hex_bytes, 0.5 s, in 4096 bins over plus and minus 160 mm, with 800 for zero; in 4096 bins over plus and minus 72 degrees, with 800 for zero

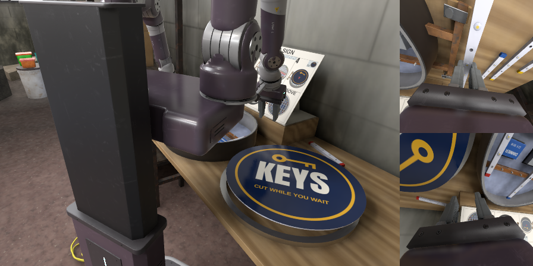R 254 360 839, 16 95 25, -83 -1 56, 40. L -105 455 1221, 25 95 20, -60 -1 80, 17. Base. Camera 530, 1 46 89, 100 -2 0

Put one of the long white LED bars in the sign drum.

5F23618C47517FC5ED93B79C3B8426810803821FFF800800800
